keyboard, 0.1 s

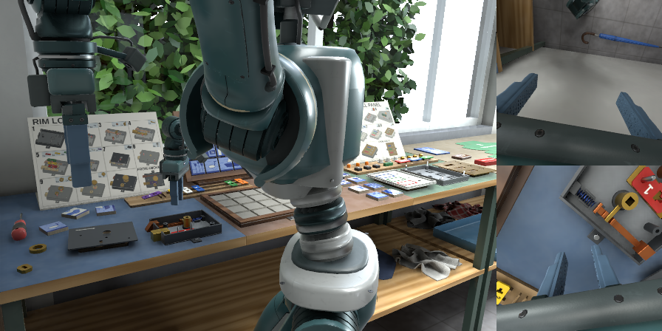R -201 392 1127, 0 100 0, -12 0 -99, 34. L -217 133 507, 1 100 0, 43 0 -90, 110. Base. Camera 452, 0 25 97, 100 -2 0

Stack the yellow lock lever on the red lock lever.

R> a4 w25 e7
